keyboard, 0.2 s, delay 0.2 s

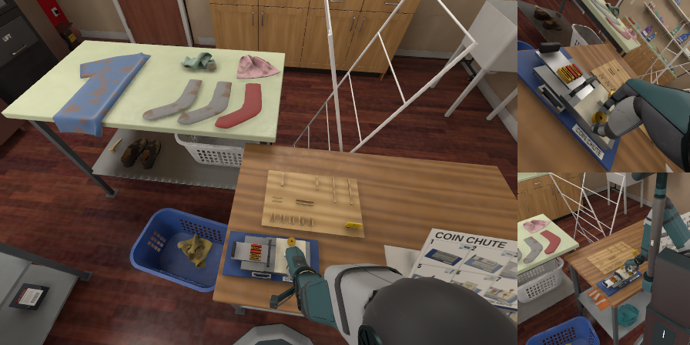R 99 755 168, 0 100 0, -5 0 100, 13, tips 14 26 125, 15 64 126, 7 45 71. Base. Head 85 55. Camera 826, 0 82 57, 100 0 0

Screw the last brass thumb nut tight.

> z2 thumb -11 4 0 index 10 -3 0
